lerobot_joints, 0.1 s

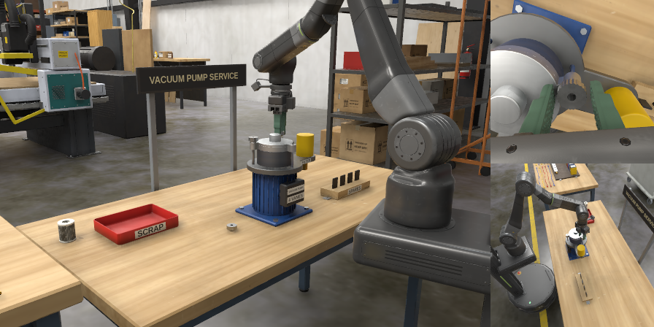R joints 20 39 77 0 64 -29, 538 -246 251, 0 1 -100, 15 -99 -1, 37. Torso joints 474. Base. Camera -97 1036 514, 50 -83 -25, -86 -51 0
{"j1.pos": 20.4, "j2.pos": 39.1, "j3.pos": 77.2, "j4.pos": 0.3, "j5.pos": 64.0, "j6.pos": -29.1, "grip.pos": 34, "t1.pos": 473.7, "forward.pos": 0.0, "left.pos": 0.0, "turn_left.pos": 0.0}

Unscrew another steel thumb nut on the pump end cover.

{"j1.pos": 20.2, "j2.pos": 39.0, "j3.pos": 77.3, "j4.pos": -0.1, "j5.pos": 63.8, "j6.pos": -0.7, "grip.pos": 34, "t1.pos": 473.7, "forward.pos": -0.1, "left.pos": -0.2, "turn_left.pos": 0.0}
